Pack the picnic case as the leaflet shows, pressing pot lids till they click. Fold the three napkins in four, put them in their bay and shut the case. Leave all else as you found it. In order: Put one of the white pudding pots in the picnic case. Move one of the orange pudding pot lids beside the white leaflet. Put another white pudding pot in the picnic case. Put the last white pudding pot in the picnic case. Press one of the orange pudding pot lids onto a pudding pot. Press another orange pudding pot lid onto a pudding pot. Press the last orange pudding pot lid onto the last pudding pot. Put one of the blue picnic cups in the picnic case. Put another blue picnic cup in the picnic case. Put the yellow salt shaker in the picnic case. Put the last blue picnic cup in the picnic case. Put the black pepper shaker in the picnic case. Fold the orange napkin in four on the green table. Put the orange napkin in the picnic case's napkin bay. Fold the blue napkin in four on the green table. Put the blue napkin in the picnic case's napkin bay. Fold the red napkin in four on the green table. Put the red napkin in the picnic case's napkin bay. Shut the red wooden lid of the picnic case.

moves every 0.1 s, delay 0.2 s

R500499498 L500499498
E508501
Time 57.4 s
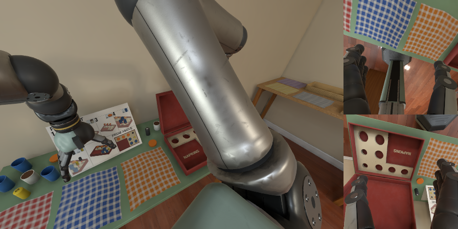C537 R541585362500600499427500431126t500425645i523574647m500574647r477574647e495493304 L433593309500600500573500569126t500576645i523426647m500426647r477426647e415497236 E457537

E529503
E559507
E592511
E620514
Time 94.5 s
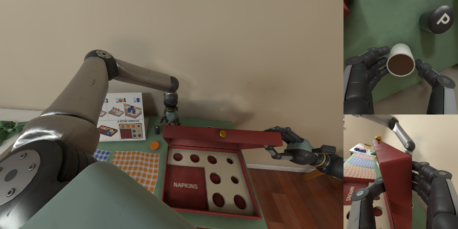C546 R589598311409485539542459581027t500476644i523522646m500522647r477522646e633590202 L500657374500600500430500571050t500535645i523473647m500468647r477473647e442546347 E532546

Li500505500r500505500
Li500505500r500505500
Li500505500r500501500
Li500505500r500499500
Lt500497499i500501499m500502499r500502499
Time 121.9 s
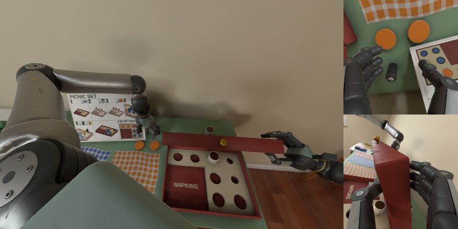C546 R588600307409483538541454578031t500474645i523524647m500524646r477525647e633591200 L470644355500600500407500536069t500544645i523458647m500458646r477458647e404549333 E532546

L537491518500517500500e542484520
L536495517500517500500e541489517
L536498516500517500500e538493514
L536498516501518499500
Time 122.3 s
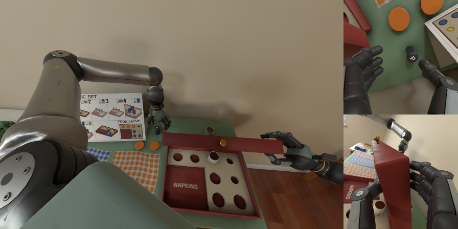C546 R588601307409483538542454578031t500474645i523524647m500524646r477525647e633591200 L486640363500600500419500558069t500544645i523458647m500458646r477458647e421544341 E532546

L536498516501518499500
L536498515500517500500
L541498512500516500500
L545498506501514500500
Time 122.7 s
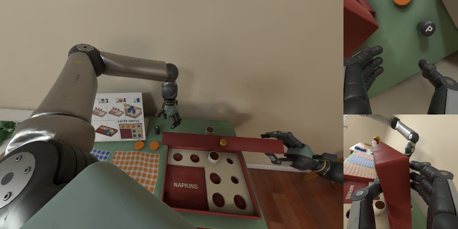C546 R588600307409483538542454578031t500474645i523524647m500524646r477525647e633591200 L503639370500600500437500578069t500544645i523458647m500458646r477458647e439541346 E532546

L548499499501511500500
L549499495500508500500e550500499
L550499493500507499500e550499496
L549499493501506499500
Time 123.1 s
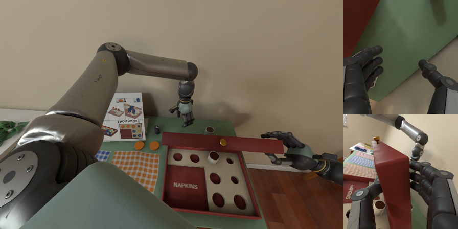C546 R588600307409483538542454578031t500474645i523524647m500524646r477525647e632591199 L524639371499600500452500588069t500544645i523458647m500458646r477458647e459541347 E532546

L548499492501506500500
L546499492500506500500
L542500493500506499500
L536502495500505499500
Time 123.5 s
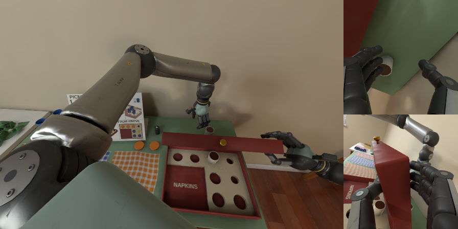C546 R588600307409482538542454578032t500474645i523524647m500524646r477525647e632591199 L545639368499600500461500592069t500544645i523458647m500458646r477458647e480542343 E532546

Rt500501499 L529505495501503500500
L521507496501502500500
L513509497
L507509498
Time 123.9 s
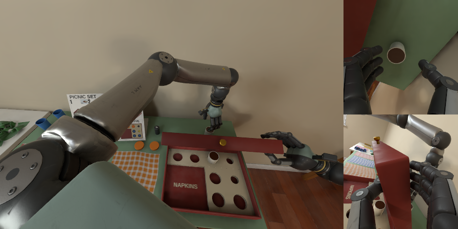C546 R588600307409482538542454578032t500474645i523524647m500524646r477525647e632591199 L559641366499600500466500594069t500544645i523458647m500458646r477458647e495546337 E532546

L502505498
Rt500501500
hold
hold
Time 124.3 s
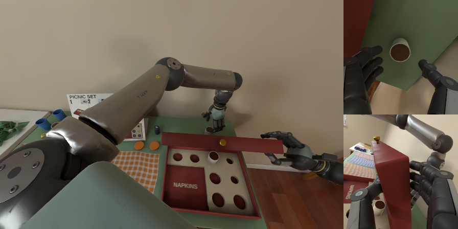C546 R588600307409482538542454578032t500474644i523524647m500524646r477525647e632591199 L561644366500600500466500594069t500544645i523458647m500458646r477458647e497548336 E532546

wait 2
L498500500
L497500500
hold
Rt500502500
L498499499
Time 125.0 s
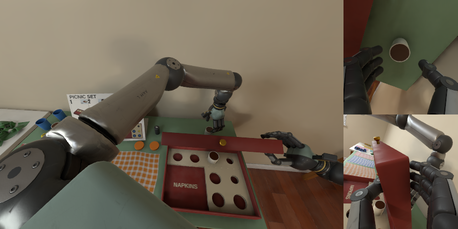C546 R588600307409482538542454578032t500474645i523524647m500524646r477525647e632591199 L561644366500600500466500594069t500544645i523458647m500458646r477458647e497548336 E532546

hold
L498502499
L499508498
L499514497
L499516497
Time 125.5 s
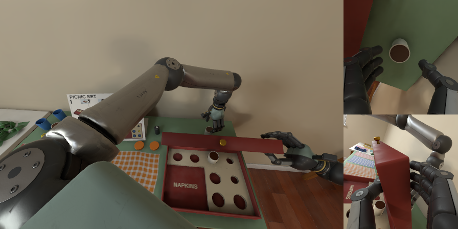C546 R588600307409482538542454578031t500474645i523524647m500524646r477525647e632591199 L561646366500600500466500594069t500544645i523458647m500458646r477458647e497549336 E532546

L499516499
L498515500
L498514499
L498512499
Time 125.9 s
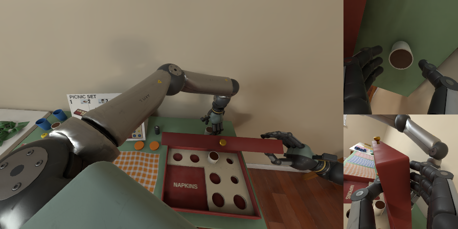C546 R588600307409482538542454578032t500474645i523524647m500524646r477525647e632591199 L561653365499600500466500594069t500544645i523458647m500458646r477458647e498553335 E532546

L498508499
L498503499
hold
hold
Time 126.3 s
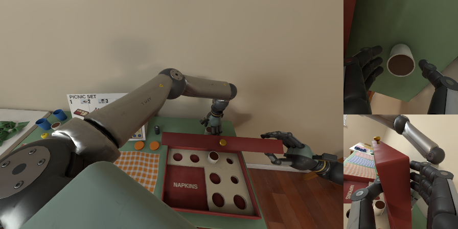C546 R588600307409482538542454578031t500474645i523524647m500524646r477525647e632591199 L561657365500600500466500594069t500544645i523458647m500458646r477458647e499556335 E532546

Rt500501500
Lt500497500i500503500m500504500r500503500
Lt500495500i500505500m500505500r500505500
Lm500505500
Lt500495500i500505500m500505500r500505500
Lt500495500i500505500m500505500r500505500
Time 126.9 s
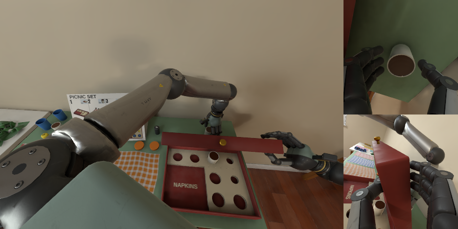C546 R588600307409482538542454578032t500474645i523524647m500524646r477525647e632591199 L561657365500600500466500594062t500541645i523462647m500462646r477461647e499556335 E532546

Lt500495500i500505500m500505500r500505500
Lt500495500i500505500m500505500r500505500
Lt500495500i500506500m500505500r500505500
Lt500495500i500506500m500505500r500506500
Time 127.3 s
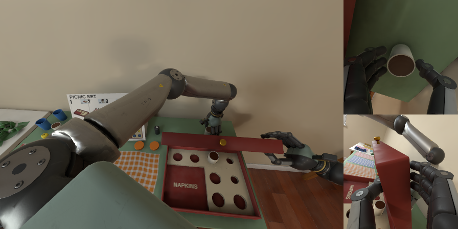C546 R588600307409482538542454578032t500474645i523524647m500524646r477525647e632591199 L561657365500600500466500594051t500536645i523467647m500467647r477467647e499556335 E532546

Lt500500499i500506500m500501500r500506500
Li500506500r500506500
Rt500502500 Lt500501500i500506500r500506500
Li500506500r500506500
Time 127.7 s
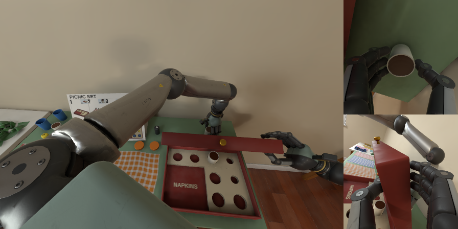C546 R588600307409482538542454578032t500474645i523524647m500524646r477525647e632591199 L561657365500600500466500594049t500535645i523474647m500468647r477473647e499556335 E532546

Li500506500r500506500
Li500506500r500501500
Li500506500
Li500506500r500500499
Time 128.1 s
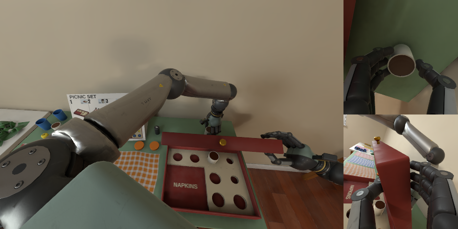C546 R588600307409482538542454578031t500475645i523524647m500524646r477525647e632591200 L561657365500600500466500594050t500536645i523480647m500469647r477477647e499556335 E532546

Lt500497499i500502499m500501500r500504499
Lt500491498i500503498m500504499r500506498
Rt500501499 Lt500486497i500505497m500507499r500508498
Lt500486497i500507497
